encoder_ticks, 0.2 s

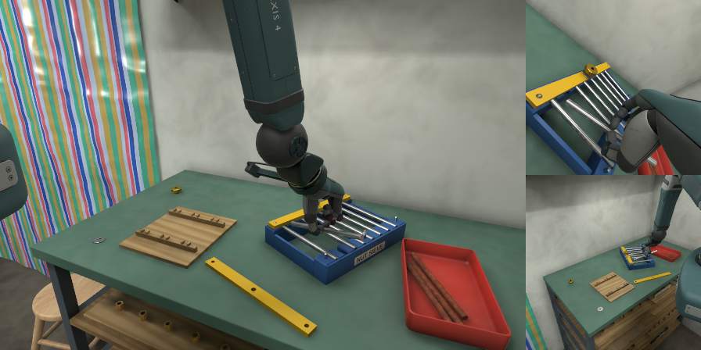R joints 48 56 110 -26 -7, 433 -402 70, -1 -9 -100, 73 -68 5, 0, tips 17 36 107, 20 55 108, 6 45 62. Torso joints 765. Base. Camera -112 -331 393, 93 8 -36, 9 -100 0
2597,2685,3298,1753,1973,0,17,36,107,20,55,108,6,45,62,765,0,0,2048

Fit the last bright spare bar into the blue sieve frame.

2593,2703,3270,1765,2021,0,20,48,100,21,44,102,6,45,63,765,0,0,2048
